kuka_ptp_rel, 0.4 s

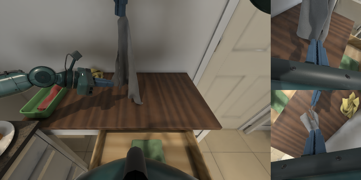R joints 128 -3 -89 43 -58 106 88, 481 42 1246, 7 16 -98, 56 81 17, 2. L joints 86 67 -90 121 112 -25 -29, 460 105 1004, 38 -82 -43, -91 -41 -2, 2. Torso joints 345. Base. Head 0 42. Camera 113 0 1280, 74 0 -67, 0 -100 0

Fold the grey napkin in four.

R: PTP_REL {A1 -1.19, A2 4.11, A3 1.41, A4 5.80, A5 -1.23, A6 0.71, A7 -12.92}
R: GRIP(2.8)
L: PTP_REL {A1 5.07, A2 -1.67, A3 1.17, A4 -2.29, A5 0.72, A6 -11.30, A7 2.31}
L: GRIP(2.8)
